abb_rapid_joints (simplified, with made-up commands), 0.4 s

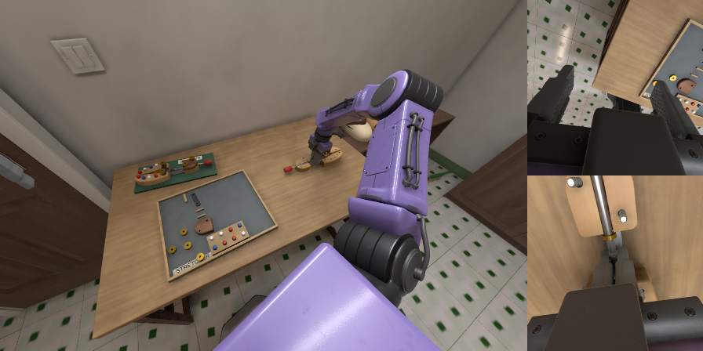R joints 144 48 -23 80 -8 -58 -93, 425 -611 25, 1 4 -100, 97 -24 0, 7. L joints 142 9 17 58 16 -106 43, 601 240 316, 0 0 -100, 0 -100 0, 94. Torso joints 645. Base. Head -39 49. Camera 111 -50 598, 51 -41 -75, -63 -78 0
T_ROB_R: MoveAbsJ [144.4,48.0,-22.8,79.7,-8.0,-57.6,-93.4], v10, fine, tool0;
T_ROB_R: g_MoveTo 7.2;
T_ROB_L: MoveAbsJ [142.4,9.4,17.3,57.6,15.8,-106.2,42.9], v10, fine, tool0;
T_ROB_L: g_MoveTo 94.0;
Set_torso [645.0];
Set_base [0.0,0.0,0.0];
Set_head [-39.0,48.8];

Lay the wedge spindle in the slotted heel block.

T_ROB_R: MoveAbsJ [143.9,47.5,-22.8,80.3,-8.7,-56.4,-93.2], v10, fine, tool0;
T_ROB_R: g_MoveTo 0.0;
T_ROB_L: MoveAbsJ [142.3,9.4,17.4,57.5,15.9,-106.3,42.9], v10, fine, tool0;
